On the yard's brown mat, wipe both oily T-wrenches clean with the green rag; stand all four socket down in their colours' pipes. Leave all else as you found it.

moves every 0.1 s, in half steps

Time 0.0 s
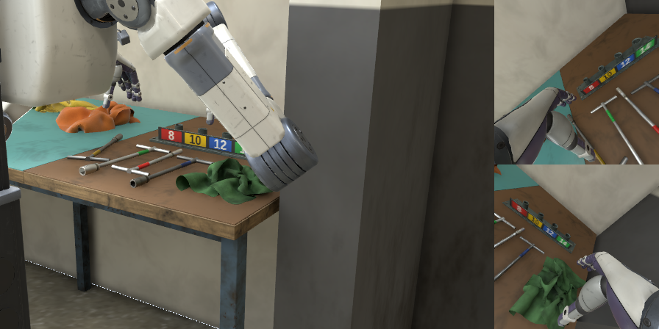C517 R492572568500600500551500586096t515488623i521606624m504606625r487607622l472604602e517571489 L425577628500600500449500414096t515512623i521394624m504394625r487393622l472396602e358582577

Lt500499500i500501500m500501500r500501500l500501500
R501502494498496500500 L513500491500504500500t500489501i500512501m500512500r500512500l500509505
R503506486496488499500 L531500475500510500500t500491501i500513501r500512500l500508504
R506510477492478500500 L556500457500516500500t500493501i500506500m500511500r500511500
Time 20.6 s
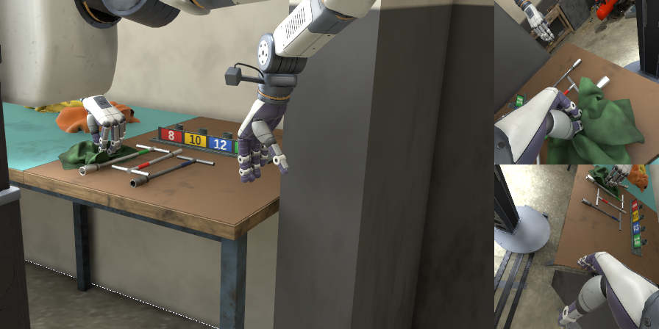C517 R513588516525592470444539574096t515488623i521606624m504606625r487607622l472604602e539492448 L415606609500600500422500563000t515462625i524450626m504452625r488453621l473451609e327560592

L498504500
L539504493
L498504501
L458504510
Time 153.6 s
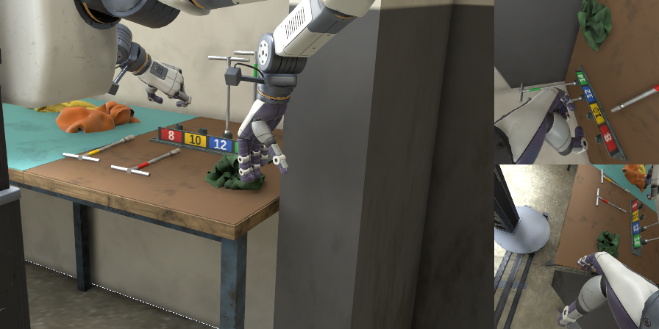C517 R512587516525592470444539574096t515488623i521606624m504606625r487607622l472604602e539492448 L454579622506572569403489521020t517478606i517429608m506456574r490460566l479461559e352556608

L407540501463508507500
L407540501463506507500
L404540502463506507500
L408538503466508506500
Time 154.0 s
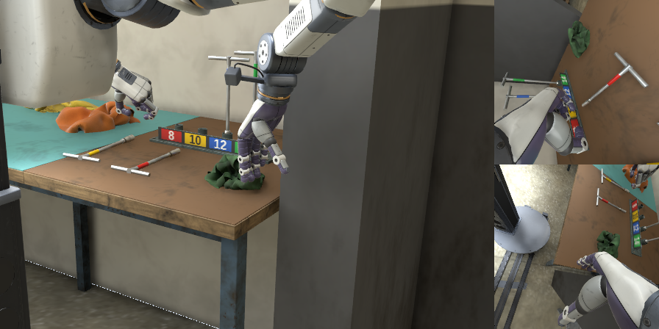C517 R512587516525592470445539574096t515488623i521606624m504606625r487607622l472604602e539492448 L434588621506588548405491529020t517478606i517429608m506456574r490460566l479461559e330547605

L410542504464508505500
L412542504463508507500
L420546504463508507500
L429548503463508507500
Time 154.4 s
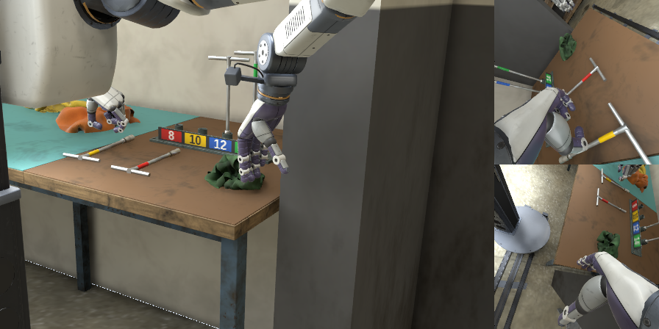C517 R512587516525592470445539574096t515488623i521606624m504606625r487607622l472604602e539492448 L416598620504597522407495536020t517478606i517429608m506456574r490460566l479461559e316537601

L443546504466508506500
L456542503470506505500
L468536502476506504500
L481526501483504504500
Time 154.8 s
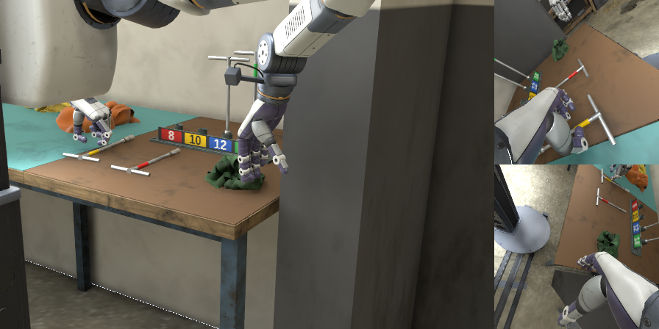C517 R512587516525592470445539574096t515488623i521606624m504606625r487607622l472604602e539492448 L407606620501600502409500541020t517478606i517429608m506456574r490460566l479461559e314537600

L492512500
L498504500
hold
hold
L500508500500502502500t501495500i501505500
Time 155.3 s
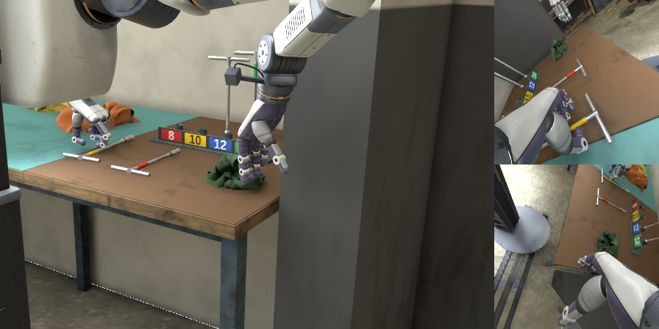C517 R512587516525592470445539574096t515488623i521606624m504606625r487607622l472604602e539492448 L406608620500600500409500542020t517478606i517429608m506456574r490460566l479461559e315538600

L500518502
L500524502i500505500
L500526500i500505500
L500522500t500499500i500505500e505502503
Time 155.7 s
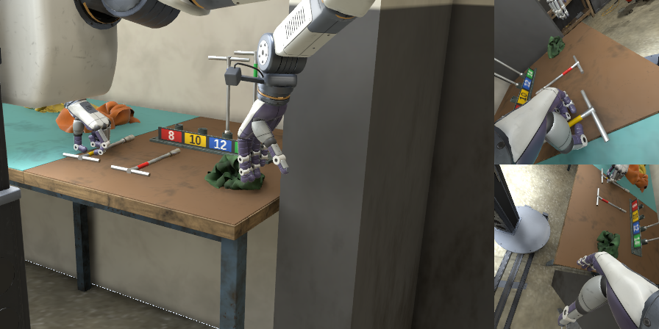C517 R512587516525592470445539574096t515488623i521606624m504606625r487607622l472604602e539492448 L406613620500600499409500542012t518473606i518436608m507456574r490460566l479461559e316540600

L500514502t500498500i501505500e503500503
L500506502t500497500i501505500
Lt500496500i501505500
Lt500496500i500504500
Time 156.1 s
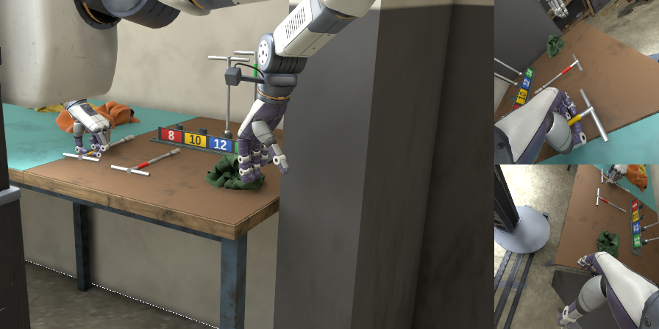C517 R512587516525592470445539574096t515488623i521606624m504606625r487607622l472604602e539492448 L406614621500600500409500542005t517469606i519442607m507456574r490460566l479461559e317540600

Lt500496500i500504500
Lt500497500i500504501
Lt500497500i500504501
Lt500499500i500500501
Lt501494496i501506496m500500499r500500499l500500499
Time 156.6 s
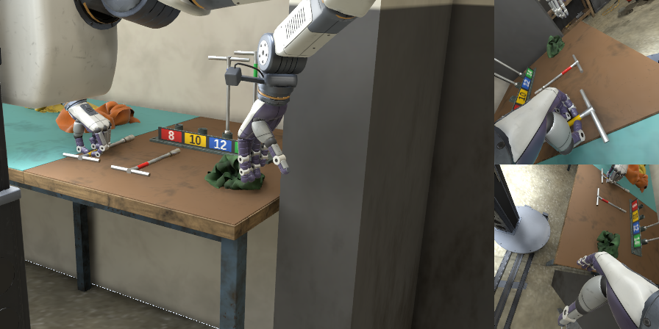C517 R512587516525592470445539574096t515488623i521606624m504606625r487607622l472604602e539492448 L406614620500600500409500542001t517466607i519444608m507456574r490460566l479461559e317540600

Lt502487492i503512491m500500497r500500497l500500498
Lt502483489i504517488l501500497
L498500500t502484491i503515490m500500497r500500497
L500492502495500503500t502484491i504517489m500500497r500500497l501499497
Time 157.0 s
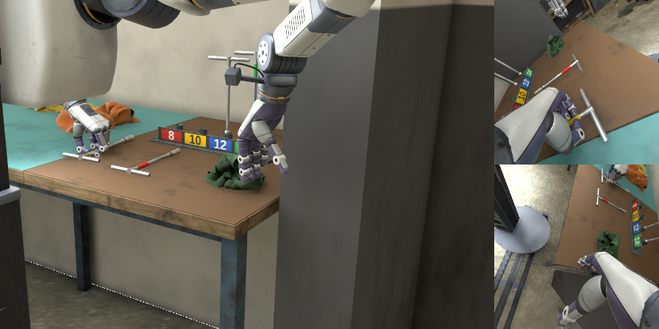C517 R512587516525592470445539574096t515488623i521606624m504606625r487607622l472604602e539492448 L406614621500600500409500542000t518463604i519445607m507456571r490460563l479461557e317540600

L501480502488500505500m500500497r500500497
L505464503482500508500t502484491m500500497r500500497l500500498
L505452505477500509500m500500497r500500497l500500498
L504450507471498501500
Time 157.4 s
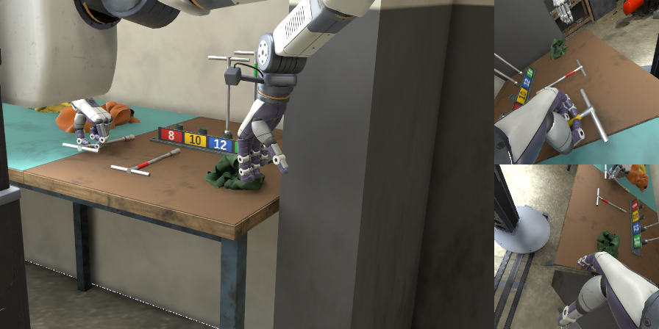C517 R512587516525592470445539573096t515488623i521606624m504606625r487607622l472604602e539492448 L406609621495599489409500542000t518463605i519446608m507456567r491460560l479460554e320540603

L504452509466496495500m500500497r500499498l500499498
L505454512465494491500
L505456514463492491500
L504458516463490491500m500499498r499499499l500499499
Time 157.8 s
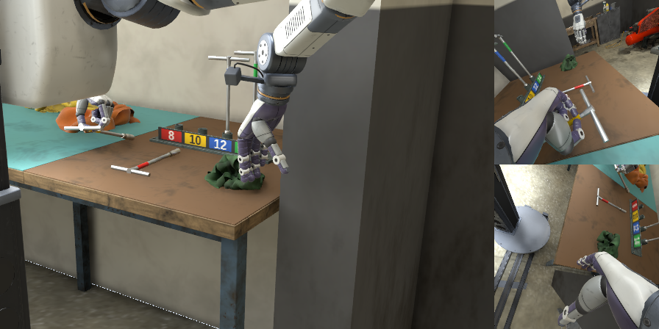C517 R512587516525592470445539574096t515488623i521606624m504606625r487607622l472604602e539492448 L407598622500594465408514537000t518463605i519446608m507456564r491459557l479460552e323541605

L506460516465490491500
L508460518465488491500
L509462521465488493500r500499499
L509462521467486494500
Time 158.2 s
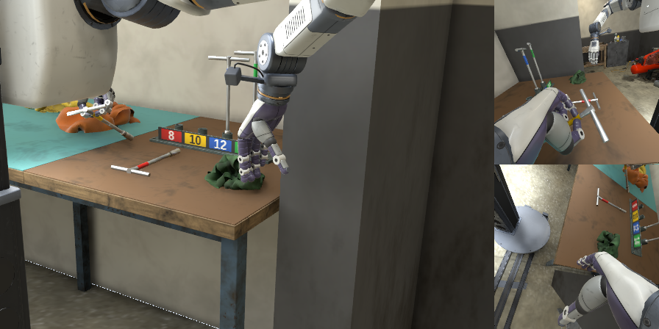C517 R512587516525592470445539574096t515488623i521606624m504606625r487607622l472604602e539492448 L409588625511579439407530522000t518463605i519446608m507455562r490458556l478459551e327543606

L511464523467484494500
L511468523466484495500e519504507
L510468525466484495500e517504506
L512470528466482495500e516506504
